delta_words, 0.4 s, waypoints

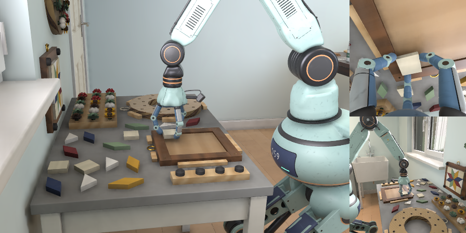R -4 410 1079, 0 100 -1, -59 -1 -81, 55, tips 0 -36 147, 31 17 147, -31 17 147. Base. Camera 443, 0 32 95, 100 -1 0

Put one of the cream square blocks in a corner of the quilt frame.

R open 7t500497500i503502500m497502500
